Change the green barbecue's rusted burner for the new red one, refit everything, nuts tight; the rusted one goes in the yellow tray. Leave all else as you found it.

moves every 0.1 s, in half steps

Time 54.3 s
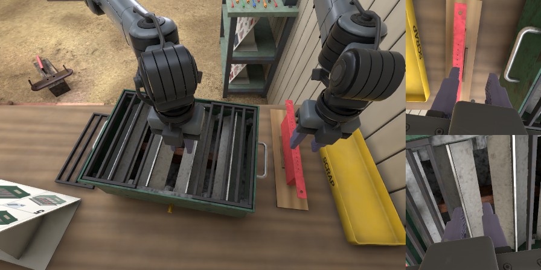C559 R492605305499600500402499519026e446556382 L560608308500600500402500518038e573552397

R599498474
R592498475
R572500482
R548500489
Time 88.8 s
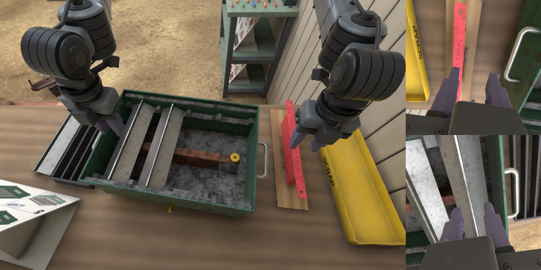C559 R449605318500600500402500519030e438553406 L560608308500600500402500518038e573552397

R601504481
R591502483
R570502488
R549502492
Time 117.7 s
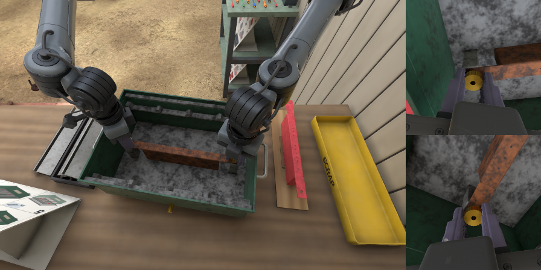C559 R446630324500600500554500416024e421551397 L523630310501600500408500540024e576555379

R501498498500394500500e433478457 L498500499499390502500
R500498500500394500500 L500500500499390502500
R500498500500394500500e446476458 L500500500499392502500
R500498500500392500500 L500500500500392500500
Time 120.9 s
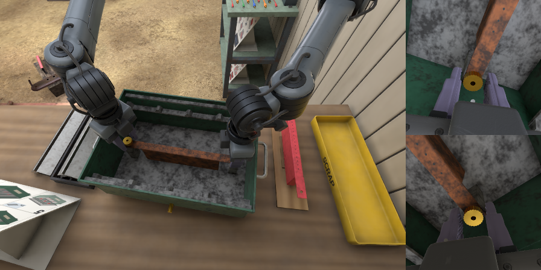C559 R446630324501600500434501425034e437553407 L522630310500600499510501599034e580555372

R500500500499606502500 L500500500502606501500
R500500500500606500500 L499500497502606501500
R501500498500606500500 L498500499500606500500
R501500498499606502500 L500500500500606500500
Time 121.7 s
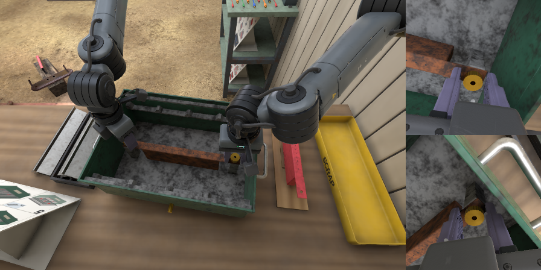C559 R446630324501600500431500572034e450552411 L522630309500600500598500480034e589549347

R498500499499606502500 L499500502500606500500
R501500498499608502500 L500500500500608500500e512474451
R498500499500606500500 L499500497502606501500
R499500502500606500500 L500500500502606501500
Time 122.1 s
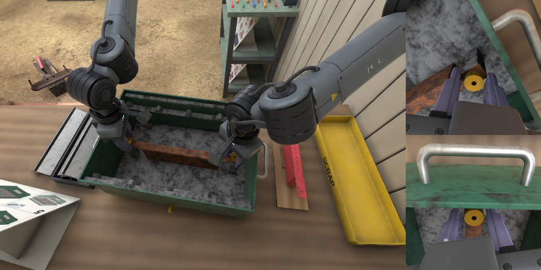C559 R446630324500600500508500600034e456552409 L522630310500600500551500414034e592543335

R500500500502606501500 L501500498500608500500e504474458
R500500500502600501466 L500500500500602500466
R500500500500566500500 L499500502500566500500
R500500500500530500500 L500498500500530500500
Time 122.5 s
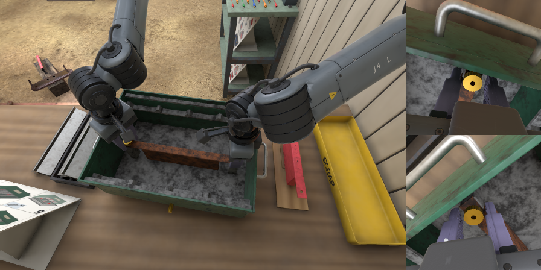C559 R447630324501600500564500577034e463552404 L523630310500600500492500400034e592538327

hold
hold
hold
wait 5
R499500497
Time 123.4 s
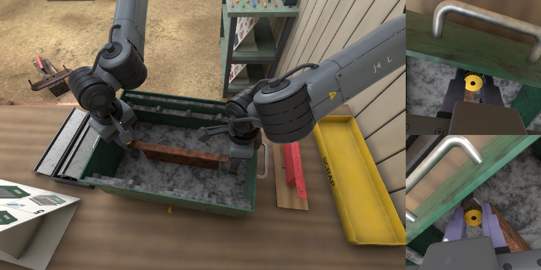C559 R446630324500600500565500576024e463552404 L523630309500600500490500400024e592538327

hold
hold
R499500497499456502500 L500500500500456500500
R499500497499412502500 L500500500500412500500
R499500497500398500500 L498500499500400500500e497528544
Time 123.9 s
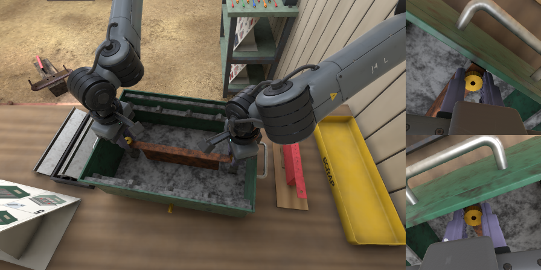C559 R446630324500600500528500596024e459552406 L523630309500600500533500405024e592540330

R499500497500398500500 L498500499500400500500
R499500497499396502500 L498500499499398502500
R499500497499396502500 L498500499499396502500
R499500497498396499500 L498500499500396500500
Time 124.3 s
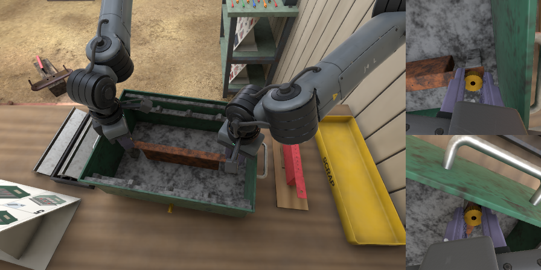C559 R446630324500600500452500588024e452552410 L523630310500600500590500457024e591546340

R501500498500396500500 L498500499500398500500e484528556
R501500498500396500500 L498500499499398502500
R501500498498396499500 L498500499499398502500
R499500497500396500500 L498500499500398500500
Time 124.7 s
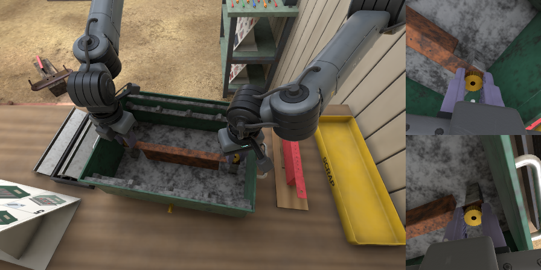C559 R446630324500600500404500527024e448552411 L522630310500600500594500533024e587551352

R499500497500396500500 L498500499500398500500
R499500497498398499500 L500500500499398502500
R499500497498398499500 L500500500499398502500
R499500497500396500500 L500500500500398500500
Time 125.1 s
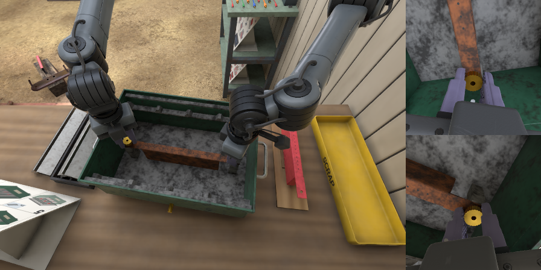C559 R446629324500600500413500451024e443552410 L522630309500600500543500590024e582554364

R499500497500396500500e461502480 L500500500500398500500
R499500497500398500500 L500500500500398500500
R499500497500398500500 L500500500500398500500
R499500497498396499500 L500500500499398502500
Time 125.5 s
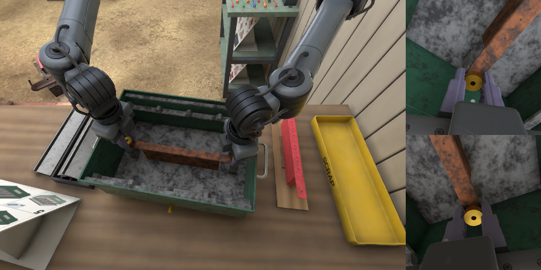C559 R446629324500600500474500403024e434553405 L522630309500600500466500594024e579555373

R499500497498398499500 L500500500499398502500
R499498497499398502500 L500500500500398500500
R499498497499398502500 L500500500500398500500
R499498497498396499500e430484460 L500500500500398500500
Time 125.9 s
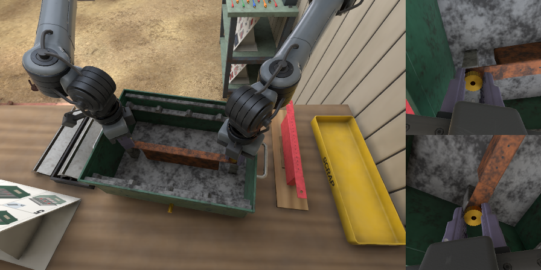C559 R446629324500600500542500409024e421551397 L522630309500600500414500550024e577555379

R499498497498396499500 L500500500500398500500
R499498497500398500500 L500500500500396500500
R499498497500398500500 L500500500500398500500
R499498497498398499500e452472465 L499500502500398500500
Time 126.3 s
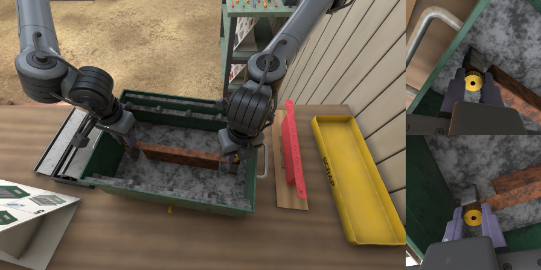C559 R446629324500600501597500476024e407546388 L523630309500600500407500464024e574555381

R499498497498398499500 L499500502500398500500
R499498497498398499500 L499500502500400500500
R499498497500398500500 L500500500500398500500
R501498498500398500500e474480468 L498500499500398500500
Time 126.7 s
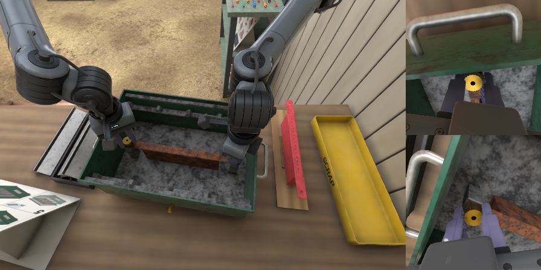C559 R446629324500600501586500552024e399540379 L523630310500600500460500408024e568555382

R501500498500398500500 L498498499500400500500
R501500498498398499500 L500498500500398500500
R499498497500406500500 L500500500500406500500
R499496497500442500500 L500498500501442498500
